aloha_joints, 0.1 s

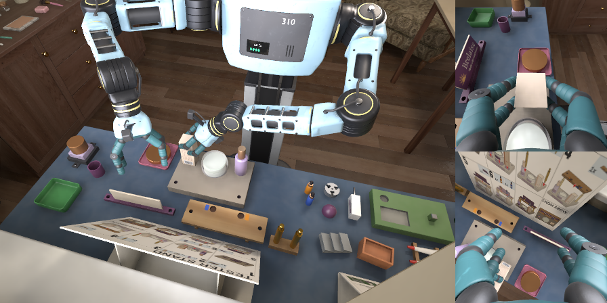R joints 97 67 -95 109 -92 70 -75, 524 -262 252, 32 17 -93, 46 -89 0, 89, tips 19 -53 131, 19 53 131, -19 53 131, -19 -53 131. L joints 73 5 -103 96 -114 34 -85, 335 -219 124, -1 -70 -72, -100 3 -1, 35, tips 18 25 130, 19 -26 130, -19 -26 131, -19 25 131. Torso joints 753. Base. Camera 870 44 792, -61 -15 -77, -23 97 0
[1.268, 0.093, -1.789, 1.676, -1.984, 0.596, -1.479, 0.31, 0.018, 0.025, 0.130, 0.019, -0.026, 0.130, -0.019, -0.026, 0.131, -0.019, 0.025, 0.131, 1.695, 1.169, -1.659, 1.894, -1.613, 1.215, -1.303, 0.80, 0.019, -0.053, 0.131, 0.019, 0.053, 0.131, -0.019, 0.053, 0.131, -0.019, -0.053, 0.131, 0.753, 0.000, 0.000, 0.000]

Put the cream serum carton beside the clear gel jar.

[1.267, 0.094, -1.790, 1.675, -1.986, 0.596, -1.479, 0.18, 0.018, 0.018, 0.128, 0.019, -0.010, 0.125, -0.019, -0.010, 0.126, -0.019, 0.011, 0.127, 1.695, 1.168, -1.659, 1.894, -1.614, 1.215, -1.302, 0.67, 0.019, -0.042, 0.131, 0.019, 0.041, 0.131, -0.019, 0.042, 0.131, -0.019, -0.042, 0.131, 0.753, 0.000, 0.000, 0.000]
